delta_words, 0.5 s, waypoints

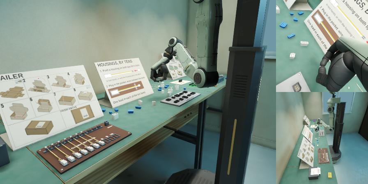R 138 250 1156, 11 99 -10, -98 13 16, 0, tips 22 46 129, 25 65 131, 8 54 76, -14 52 68. Base. Camera 1157, 0 26 96, 100 2 0

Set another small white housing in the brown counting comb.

R left 61 down 8 near 55 tipaway 4 ccw 9 tipright 6t501505497i501494497m500500501r500500500 B500500500
